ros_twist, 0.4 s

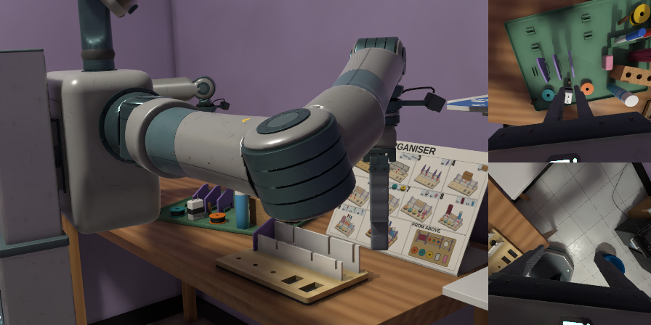R 349 -480 972, 0 0 -100, -63 -78 0, 128. L 506 518 874, 0 -1 -100, 45 -89 1, 24. Base. Camera -253 -1192 1269, 45 87 -20, 88 -47 -4

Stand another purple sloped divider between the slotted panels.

right_twist: {linear: {x: 0.000, y: 0.001, z: 0.000}, angular: {x: 0.00, y: 0.00, z: 0.00}}
right_gripper: {position: 0.128}
left_twist: {linear: {x: 0.010, y: 0.145, z: -0.047}, angular: {x: 0.00, y: 0.00, z: 0.08}}
left_gripper: {position: 0.024}
cmd_vel: {linear: {x: 0.000, y: 0.000}, angular: {z: 0.000}}
